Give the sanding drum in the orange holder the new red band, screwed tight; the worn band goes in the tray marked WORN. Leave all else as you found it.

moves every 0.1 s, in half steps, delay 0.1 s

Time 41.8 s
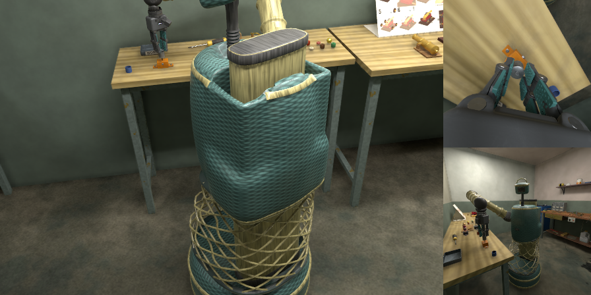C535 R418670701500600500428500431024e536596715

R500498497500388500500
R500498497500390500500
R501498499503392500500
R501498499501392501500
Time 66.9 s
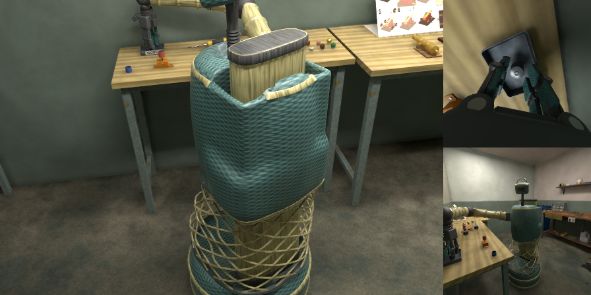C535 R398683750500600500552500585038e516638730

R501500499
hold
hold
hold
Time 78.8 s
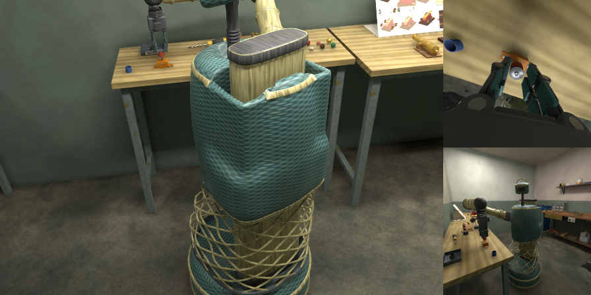C535 R418670701500600500594500533033e535621728

R499500499500394500500
R500500500500394500500
R500500500500394500500e493532510
R499500499500402500500
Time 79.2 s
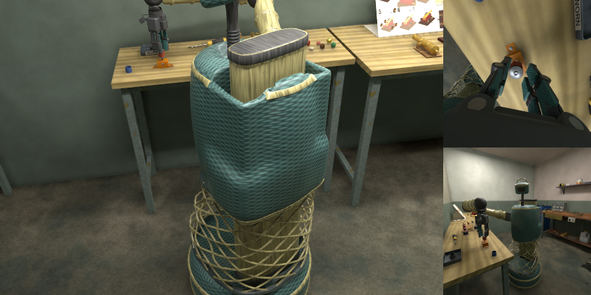C535 R418671701500600500542500591033e534628730

R499502499500416500500
R500500500501448499500
hold
hold
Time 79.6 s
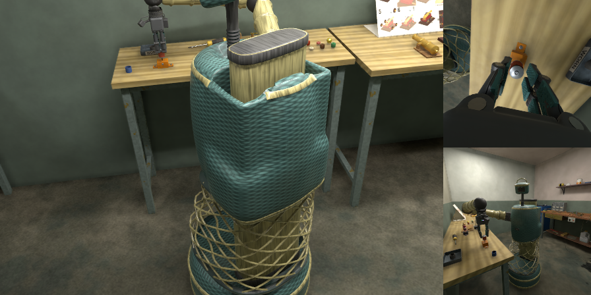C535 R418671701500600500484500599033e533632732

R499500499500500500500
hold
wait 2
R500498497500500500482
hold
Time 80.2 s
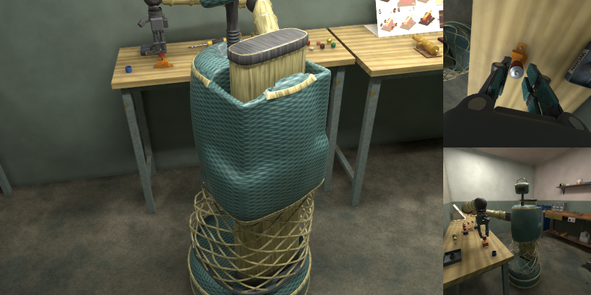C535 R418671701500600500483500599033e533632732

hold
hold
hold
hold
R500500500500532500500
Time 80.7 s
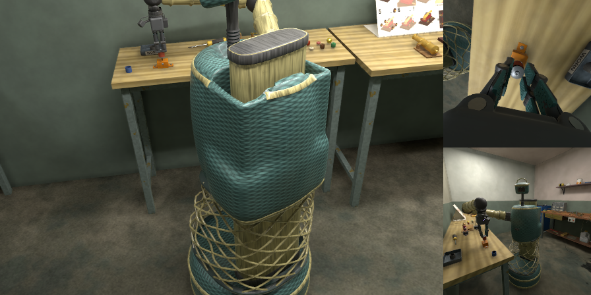C535 R418670701500600500483500599024e533632732

R500500500500568500500
R500500500500590500500e506482494
R500500500500600500500
R500500500500606500500
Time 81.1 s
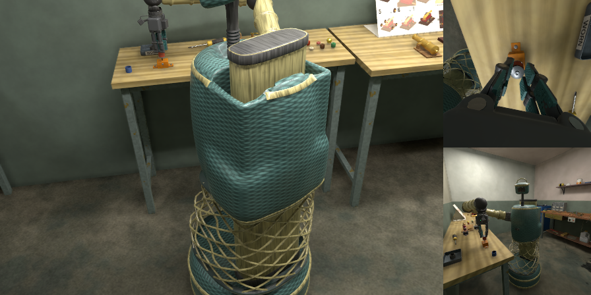C535 R418670701500600500533500594024e533629731

R499500501500608500500
R499500501500606500500e506474492
R499500501501606501500
R500500503501606501500
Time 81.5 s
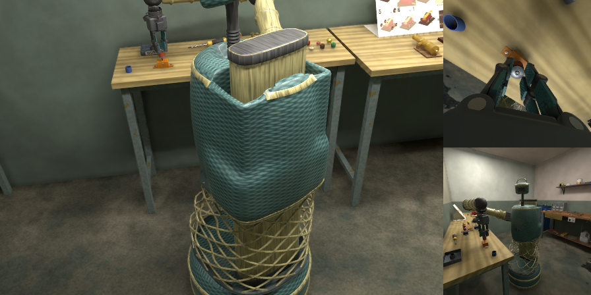C535 R418671701500600500591500542024e534623729

R500500503500606500500
R500500503500608500500
R501500501501608501500
R501500501501606501500e506470486
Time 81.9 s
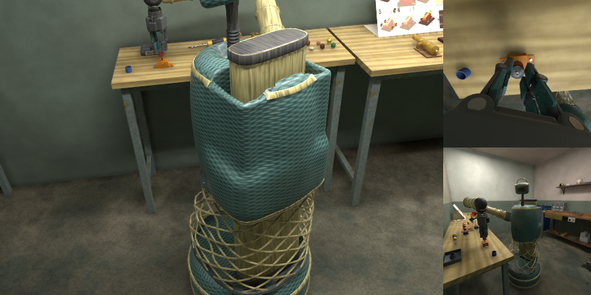C535 R418671701500600500594499465024e535616726

R501500501500606500500
R501500501500606500500
R501500501501606501500
R501500501500608500500
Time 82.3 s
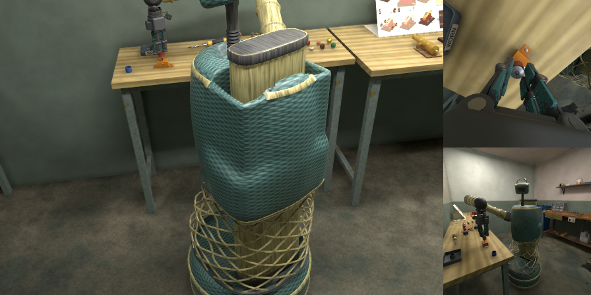C535 R417671701500600499541499409024e536609722

R501500501500608500500
R501500501500606500500e502462479
R501500501500608500500
R503500500500612500500
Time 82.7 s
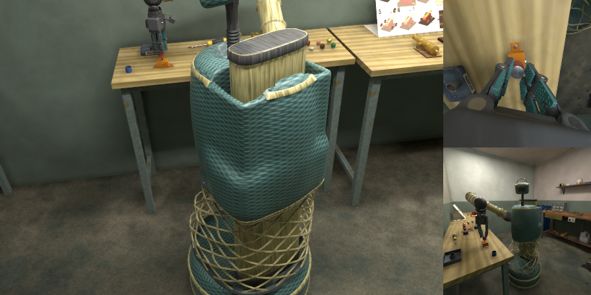C535 R417671701500600499463499407024e536600718

R503500500500612500500
R503500500500612500500
R500500500500612500500
R500500500500612500500
